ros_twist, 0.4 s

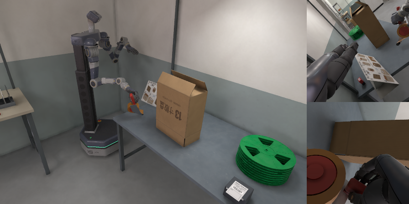R 496 -466 207, 12 -73 -67, 99 9 7, 16, tips 16 31 124, 21 63 125, 4 61 125, -13 59 122, -28 60 109. L 384 177 442, 19 -23 -95, -61 73 -30, 30, tips 55 -104 74, 26 -143 96, 4 -154 102, -18 -145 97, -40 -122 85. Base. Camera 706 -1958 996, -2 89 -46, 100 4 2

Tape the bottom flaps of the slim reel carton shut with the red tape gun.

right_twist: {linear: {x: -0.064, y: 0.033, z: 0.130}, angular: {x: -0.45, y: -0.04, z: 0.84}}
right_gripper: {position: 0.002}
right_thumb: {thumb_x: 0.000, thumb_y: 0.000, thumb_z: 0.000}
right_index: {index_x: 0.000, index_y: 0.000, index_z: 0.000}
right_middle: {middle_x: 0.000, middle_y: 0.000, middle_z: 0.000}
right_ring: {ring_x: 0.000, ring_y: 0.000, ring_z: 0.000}
right_little: {little_x: 0.000, little_y: 0.000, little_z: 0.000}
left_twist: {linear: {x: 0.000, y: 0.000, z: 0.000}, angular: {x: 0.00, y: 0.00, z: 0.00}}
left_gripper: {position: 0.029}
left_thumb: {thumb_x: 0.000, thumb_y: 0.000, thumb_z: 0.000}
left_index: {index_x: 0.000, index_y: 0.000, index_z: 0.000}
left_middle: {middle_x: 0.000, middle_y: 0.000, middle_z: 0.000}
left_ring: {ring_x: 0.000, ring_y: 0.000, ring_z: 0.000}
left_little: {little_x: 0.000, little_y: 0.000, little_z: 0.000}
cmd_vel: {linear: {x: 0.000, y: 0.000}, angular: {z: 0.000}}
